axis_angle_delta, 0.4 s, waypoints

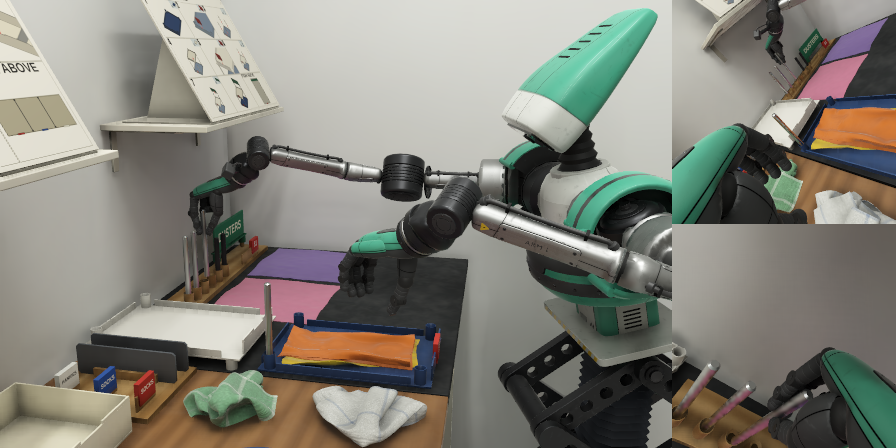R 804 -317 167, 14 -6 -99, 93 -35 16, 4, tips 14 35 124, 24 53 126, 6 54 125, -10 42 59, -22 41 53. L 471 256 209, 14 -21 -97, -58 78 -25, 41, tips 15 -19 124, 21 -75 125, 4 -75 125, -13 -75 122, -28 -77 110. Base. Camera 582 1177 556, -5 -97 -25, -100 5 0

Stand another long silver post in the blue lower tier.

right position: -6.4 2.1 1.0; rotation: 0.13 0.22 0.97 1.5; gripper: 0.0; thumb: 0.3 0.8 -0.2; index: -0.1 -0.5 -0.2; middle: 0.0 -0.3 -0.1; ring: 0.0 0.1 -0.1; little: 0.0 0.0 -0.1
left position: 0.0 0.0 0.0; gripper: 4.1; thumb: 0.0 0.0 0.0; index: 0.0 0.1 0.0; middle: 0.0 0.0 0.0; ring: 0.0 0.1 0.0; little: 0.0 0.0 0.0
base: 0.0 0.0 0.0
